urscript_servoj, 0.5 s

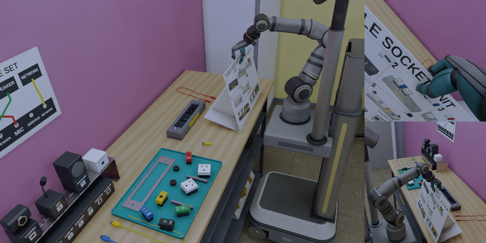R joints -36 -36 -19 115 -23 67 20, 348 22 268, -4 0 -100, 100 1 -4, 0, tips 13 33 104, 17 44 105, 3 45 105. Torso joints 443. Base. Camera -65 1405 900, 40 -73 -56, -90 -43 -10
servoj([-0.6337, -0.6301, -0.3273, 2.0048, -0.3951, 1.1614, 0.3500])
rq_move(255)
set_thumb([0.013, 0.033, 0.104])
set_index([0.017, 0.044, 0.105])
set_middle([0.003, 0.045, 0.105])
set_torso([0.443])
set_base([0.000, 0.000, 0.0000])

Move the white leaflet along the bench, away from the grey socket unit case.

servoj([-0.6169, -0.5952, -0.2706, 1.7237, -0.3713, 1.3750, 0.3192])
set_thumb([0.014, 0.042, 0.101])
set_index([0.017, 0.039, 0.103])
set_middle([0.003, 0.041, 0.104])
